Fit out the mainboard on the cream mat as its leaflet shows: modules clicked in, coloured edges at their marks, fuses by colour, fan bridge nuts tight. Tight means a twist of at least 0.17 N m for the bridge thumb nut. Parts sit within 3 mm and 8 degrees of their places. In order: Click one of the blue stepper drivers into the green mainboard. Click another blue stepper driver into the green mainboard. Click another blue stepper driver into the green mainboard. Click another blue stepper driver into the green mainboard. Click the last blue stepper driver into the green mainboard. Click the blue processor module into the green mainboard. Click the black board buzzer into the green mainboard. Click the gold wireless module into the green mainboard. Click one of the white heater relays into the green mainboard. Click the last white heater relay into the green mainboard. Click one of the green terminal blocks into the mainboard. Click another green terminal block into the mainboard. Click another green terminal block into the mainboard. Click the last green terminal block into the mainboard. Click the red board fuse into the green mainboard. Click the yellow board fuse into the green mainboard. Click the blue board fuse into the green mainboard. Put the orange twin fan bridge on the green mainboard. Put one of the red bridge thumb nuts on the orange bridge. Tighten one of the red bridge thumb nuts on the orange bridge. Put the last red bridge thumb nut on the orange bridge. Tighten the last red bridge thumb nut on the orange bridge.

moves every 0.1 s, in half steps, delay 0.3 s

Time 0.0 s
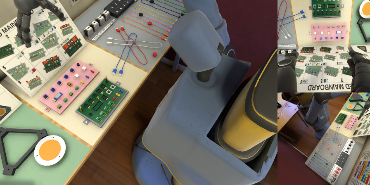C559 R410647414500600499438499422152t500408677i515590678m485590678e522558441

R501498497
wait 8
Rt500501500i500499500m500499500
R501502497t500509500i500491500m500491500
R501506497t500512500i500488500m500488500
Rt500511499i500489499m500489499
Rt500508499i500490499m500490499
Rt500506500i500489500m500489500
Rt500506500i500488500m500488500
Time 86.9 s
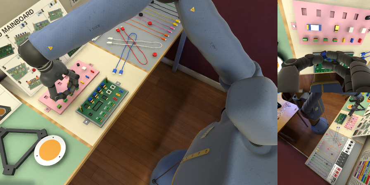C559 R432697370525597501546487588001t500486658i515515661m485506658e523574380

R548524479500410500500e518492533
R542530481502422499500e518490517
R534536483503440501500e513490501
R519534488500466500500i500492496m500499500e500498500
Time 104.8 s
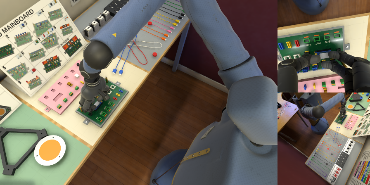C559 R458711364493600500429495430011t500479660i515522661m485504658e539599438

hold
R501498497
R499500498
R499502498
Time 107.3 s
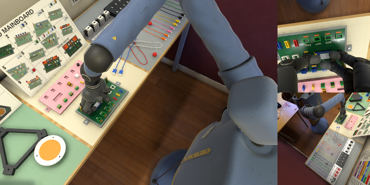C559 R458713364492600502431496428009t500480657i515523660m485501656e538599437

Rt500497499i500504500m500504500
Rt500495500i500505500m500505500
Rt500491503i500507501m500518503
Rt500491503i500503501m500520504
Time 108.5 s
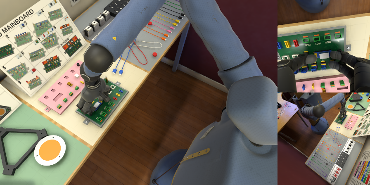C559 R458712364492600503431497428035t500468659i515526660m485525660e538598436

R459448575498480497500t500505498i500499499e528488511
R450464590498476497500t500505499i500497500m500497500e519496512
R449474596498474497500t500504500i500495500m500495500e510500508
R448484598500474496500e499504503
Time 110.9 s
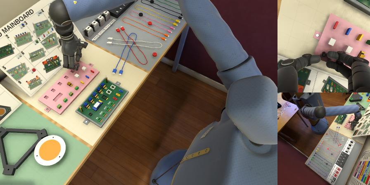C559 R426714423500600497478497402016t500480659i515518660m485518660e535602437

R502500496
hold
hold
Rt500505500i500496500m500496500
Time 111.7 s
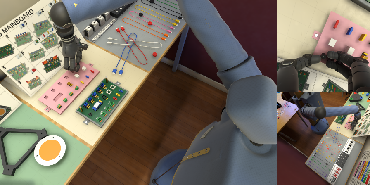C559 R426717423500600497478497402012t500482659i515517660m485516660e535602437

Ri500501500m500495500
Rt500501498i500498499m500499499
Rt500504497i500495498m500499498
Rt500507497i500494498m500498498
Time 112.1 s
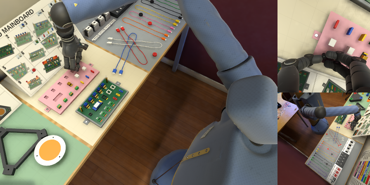C559 R426717423500600497478497402006t500484659i515515661m485510660e535602437

hold
hold
Ri500494497
R501496497m500499499
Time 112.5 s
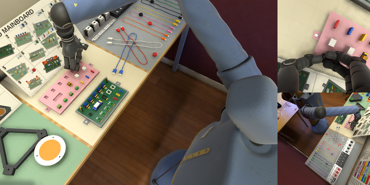C559 R426717423500600497478497402004t500485658i515514660m485508659e535602437

R501486497
R501472497
R502450492
R506430482502502499500
R513418464t500503498i500495498m500501501
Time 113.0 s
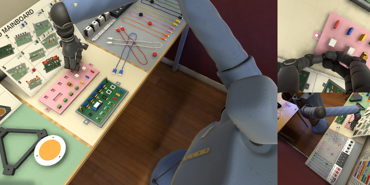C559 R426716423500600496478497402003t500485659i515514660m485507658e535602437

R520418445e515456472
R525428428500502500500
R531442414500504500500m500501501
R533458406499504498500e509472480
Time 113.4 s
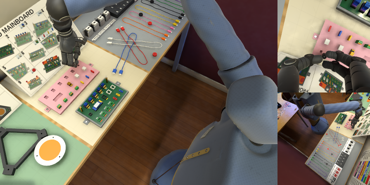C559 R428703419500600497478497403002t500485659i515514660m485507658e537595434

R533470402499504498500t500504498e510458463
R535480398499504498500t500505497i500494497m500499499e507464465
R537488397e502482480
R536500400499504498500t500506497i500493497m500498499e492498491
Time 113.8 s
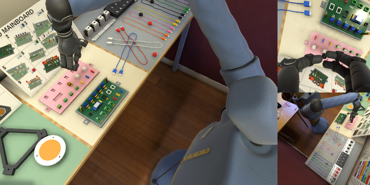C559 R433690403499600497476497403003t500485659i515514660m485508659e542587429

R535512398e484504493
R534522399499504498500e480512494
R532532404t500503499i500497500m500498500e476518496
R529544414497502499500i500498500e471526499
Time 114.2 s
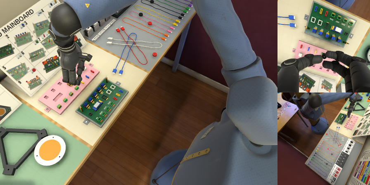C559 R441688381500600498473498404000t500487658i515512660m485507658e543581423

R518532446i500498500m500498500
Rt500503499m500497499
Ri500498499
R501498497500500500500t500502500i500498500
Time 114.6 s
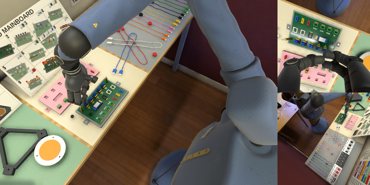C559 R447695361500600498471498404000t500492656i515507658m485505658e539583422

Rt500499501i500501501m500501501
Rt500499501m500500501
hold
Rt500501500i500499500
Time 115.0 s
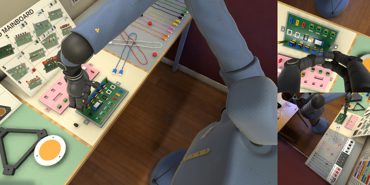C559 R448697359501600497471497404000t500492656i515506658m485505658e538584422

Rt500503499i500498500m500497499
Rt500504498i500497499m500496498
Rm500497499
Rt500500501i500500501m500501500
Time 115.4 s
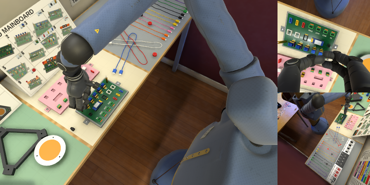C559 R448697359501600497471497404000t500491657i515507659m485506659e538584422

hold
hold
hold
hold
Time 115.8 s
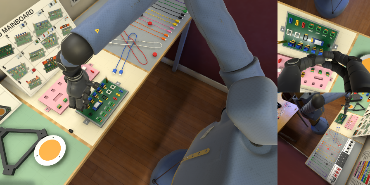C559 R448697359501600497471497404000t500492657i515506659m485505659e538584422

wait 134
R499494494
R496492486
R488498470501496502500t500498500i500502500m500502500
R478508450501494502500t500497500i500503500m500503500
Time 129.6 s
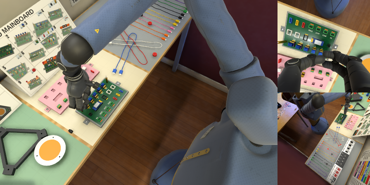C559 R448697359501600497471497404000t500492658i515507660m485506660e538584422

R469518432501492502500t500488501i500512500m500512500
R463526422499490503500t500489500m500512500e448514450
R464536419500490504500i500509500
R467542424500490504500
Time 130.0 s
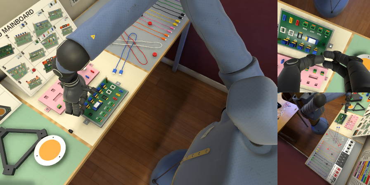C559 R445698351500600497473498404000t500490658i515509660m485508660e534585418

R474548439499492503500
R481546458499496503500
R491536478499498503500
R498522489
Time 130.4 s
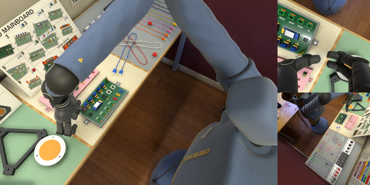C559 R437706335498600498481498402017t500480658i515519660m485519660e522588407

R501510497
hold
hold
hold
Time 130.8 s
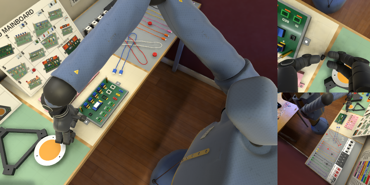C559 R435713331498600498482497402017t500480658i515520660m485519660e516593404

R500502500495500503500t500502500i500499500
R501506502488498507500t500504499i500498499m500498499e514518545
R502508503483498511500t500502500i500499500m500499500
R504506502481498512500t500502499i500498499m500498499
R503504501485498510500t500504498i500497498m500497499
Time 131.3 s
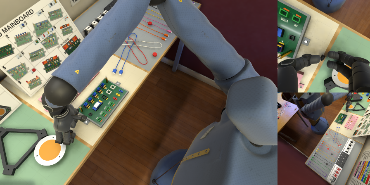C559 R435714331497600496482496402017t500480658i515520660m485519660e517594406

R502504499490500506500t500505498i500496498m500496499
R501502497495500503500m500497499
Rt500496503i500501502m500501502
Rt500495503m500502502
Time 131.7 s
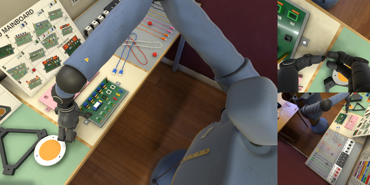C559 R435715332489598485484483403011t500484657i515517659m485517659e521600419

hold
hold
R500502500501498502500
R499506498
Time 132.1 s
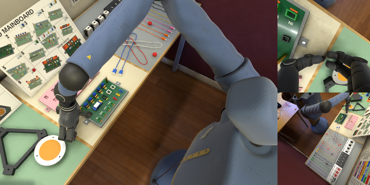C559 R435716332488598482484481403010t500483658i515516660m485516660e522601421

R499508498
R498508497
R500506496
R501504497
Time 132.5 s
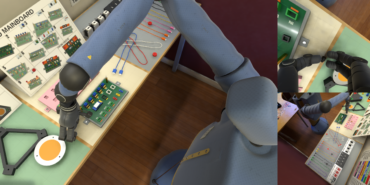C559 R435717332488598483485481403012t500482659i515517660m485517660e522601421

R501502497
hold
Rt500505500i500496500m500496500
Rt500506500i500495500m500495500
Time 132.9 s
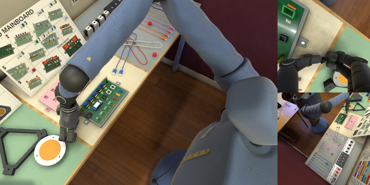C559 R435718332487598483485481403012t500482659i515517660m485517660e521602421

Ri500495500m500495500
Rt500499500i500495500m500499500
Rt500499499i500495500
Rt500501499i500500499m500498499
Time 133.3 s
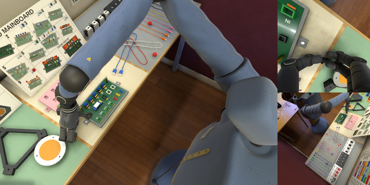C559 R435719332487598483485481403006t500485659i515514660m485514660e521603421

Rt500503498i500500499m500497498
Rt500504498i500499499m500496498
Ri500499499
Rt500504498
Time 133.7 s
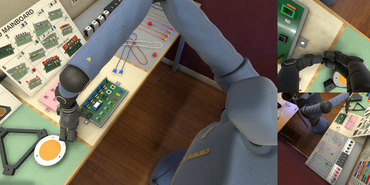C559 R435719332487598483485481403004t500485659i515509660m485514661e521603421

Rm500495498
hold
hold
R502496499i500499500
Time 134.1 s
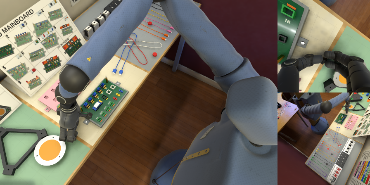C559 R435719332487598483485481403003t500486659i515509659m485514661e521603421

R502492499t500505498m500494497
R503488501
R503486501
R502484503
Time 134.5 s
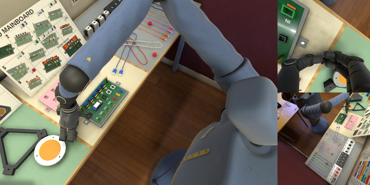C559 R435719332488598483485481403003t500486659i515509658m485514661e521603421

R502486503
R504490502
hold
R501498497
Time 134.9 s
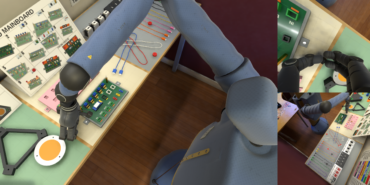C559 R435716333487598482485481403002t500486659i515508658m485514661e522601422

hold
R501496497
R501486497
R499476498500498500500e506484494
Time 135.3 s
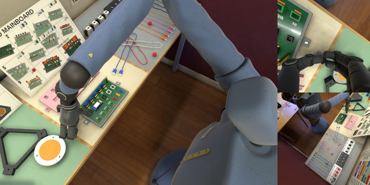C559 R436715333487598482485481403002t500486659i515508658m485514661e523601422

R495464503502490499500
R490456506502478499500
R481458514503458498500
R472464522505442497500
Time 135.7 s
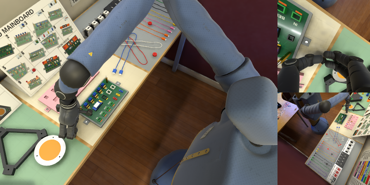C559 R435713333488598482486481403002t500486659i515508658m485514661e524599422

R464470525505430497500e491464444
R462476526506426499500e489460429
R462480526506424499500e485462422
R463484528507424500500e483466416
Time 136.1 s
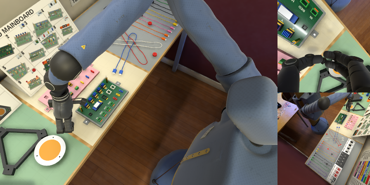C559 R432705337494598482514483402002t500486659i515508658m485514661e525593417

R463484528506424501500e484468413
R465488527506426501500e484470411
R463488528507426503500
R465490527505424504500
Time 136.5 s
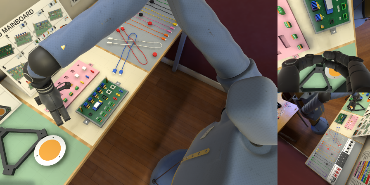C559 R424700343504599485563485424002t500486659i515508658m485514661e522584401

R465492527503424505500
R464492529503424505500
R464492529503424505500e482506457
R466492528501424506500e477520486
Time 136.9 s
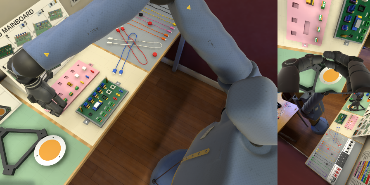C559 R416698349509599492594488468002t500486659i515508658m485514661e520578383

R466494528500424507500e476528503
R466496528500424507500e475530509
R466494528501424506500e475534513
R466494528499424506500e475534516
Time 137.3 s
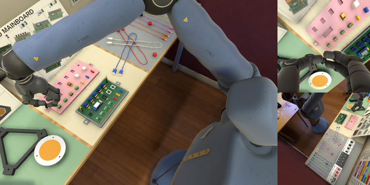C559 R408697356509600498597492523002t500486659i515508658m485514661e516579373

R468496527499424506500e476534518
R468496527499426506500e478532518
R471498525498434504500e479532515
R475498520497446502500e481530512
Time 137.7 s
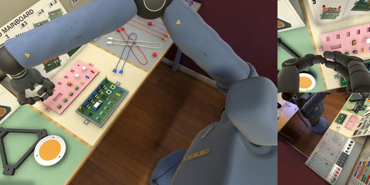C559 R401696363504600500570497571002t500486659i515508658m485514661e512584376

R482500513498462501500e486526508
R490500506499476503500e491518508
R497500502503488505500e498510515
R502500499506498510500
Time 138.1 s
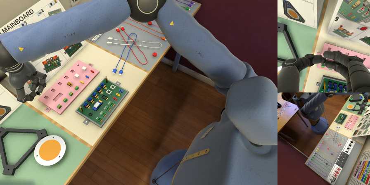C559 R394696368502600499529500596002t500486659i515508658m485514661e509590379

R503502498512502519500
R505506497517502527500
R507506496521502534500
R507508493523502540500
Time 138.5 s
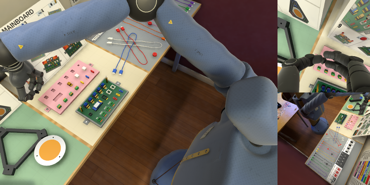C559 R393697370498600501518500598002t500486659i515508658m485514661e509591383

R507510493527504547500
R506514494529504550500
R505516492532504551500
R506518494532504551500
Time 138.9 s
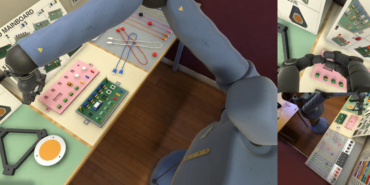C559 R393699370475596515521490597002t500486659i515508658m485514661e517585390

R506518494532502551500e477516474
R505518497530502552500e458540482
R503518498528504549500e442558482
R502518496526504542500e437560459
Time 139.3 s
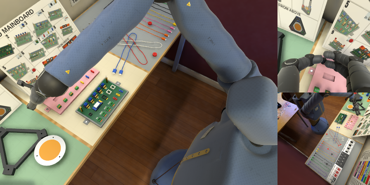C559 R393702369445575536530478593002t500486659i515508658m485514661e520580387

R501516494525504536500e441552436
R501512494522502531500
R502506496515502524500
R502504499511502517500
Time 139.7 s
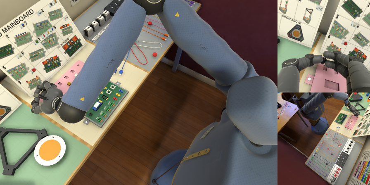C559 R393705370425544549541472587002t500486659i515508658m485514661e511589383

hold
hold
hold
hold
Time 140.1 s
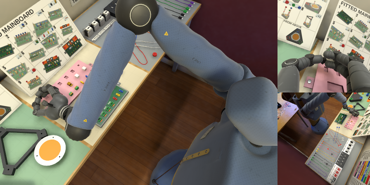C559 R394706369419525554547470583002t500486659i515508658m485514661e503595371

hold
hold
hold
R503498501
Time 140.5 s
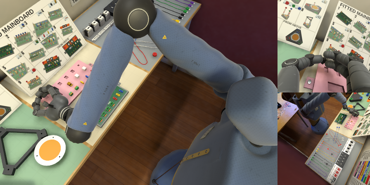C559 R393707369419523555547470583002t500486659i515508658m485514661e502596370

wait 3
R502502499
R502508499500502500500
R501514502
R501516502
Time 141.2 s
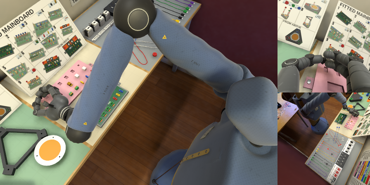C559 R394707369420523555547470583002t500486659i515508658m485514661e502596370

R503512501
R502510499
R502506499
R501504497
